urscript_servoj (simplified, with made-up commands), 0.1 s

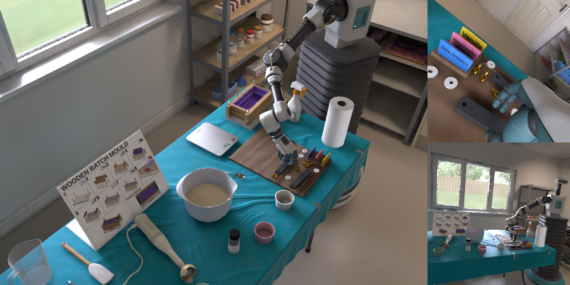R joints 1 57 65 92 -53 -59, 369 -585 48, 0 0 -100, 92 40 0, 35, tips 15 22 124, 24 72 125, 6 72 125, -10 40 66, -21 39 60. Torso joints 407. Base. Camera 1477 -1529 1434, -66 34 -67, 46 89 0
servoj([0.0120, 1.0005, 1.1326, 1.6035, -0.9307, -1.0351])
rq_move(162)
set_thumb([0.015, 0.022, 0.124])
set_index([0.024, 0.072, 0.125])
set_middle([0.006, 0.072, 0.125])
set_ring([-0.010, 0.040, 0.066])
set_little([-0.021, 0.039, 0.060])
set_torso([0.407])
set_base([0.000, 0.000, 0.0000])

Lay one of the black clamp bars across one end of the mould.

servoj([0.0216, 0.9913, 1.1198, 1.5970, -0.9349, -1.0460])
set_thumb([0.015, 0.022, 0.125])
set_index([0.024, 0.072, 0.126])
set_middle([0.006, 0.071, 0.125])
